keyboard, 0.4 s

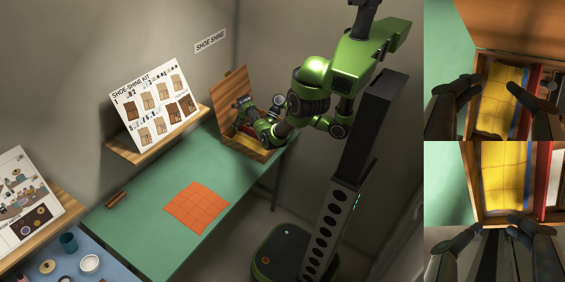R 314 1263 1466, -8 99 -7, 61 10 78, 40, tips 0 -29 146, 12 28 147, -12 28 147. L 160 1263 1589, -27 96 5, 54 11 83, 40, tips 0 29 145, 12 -28 147, -12 -28 147. Base. Camera 2240, 0 66 75, 100 0 0

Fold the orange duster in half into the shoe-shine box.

R> a25 f2 s45 i2 l2 z14 thumb 0 -6 0 index 0 6 0 middle 0 6 0 L> a25 f1 s47 e2 l5 z16 thumb 0 7 0 index 0 -6 0 middle 0 -6 0
